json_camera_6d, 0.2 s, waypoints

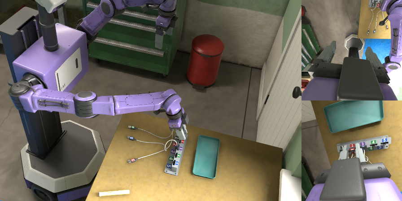R 141 148 1662, 31 72 62, -27 70 -67, 25. L 55 -259 1580, -6 68 73, -43 65 -63, 94. Camera 1407, 6 -68 -73
{"right": {"position": [0.141, 0.148, 1.662], "rotation": [0.913, -0.038, -0.407, -0.268, 0.696, -0.666], "gripper": 0.025}, "left": {"position": [0.055, -0.259, 1.580], "rotation": [0.902, 0.350, -0.252, -0.427, 0.648, -0.630], "gripper": 0.094}}

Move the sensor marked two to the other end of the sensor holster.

{"right": {"position": [0.141, 0.149, 1.663], "rotation": [0.913, -0.038, -0.407, -0.268, 0.696, -0.666], "gripper": 0.000}, "left": {"position": [0.055, -0.259, 1.580], "rotation": [0.902, 0.350, -0.252, -0.427, 0.648, -0.630], "gripper": 0.094}}
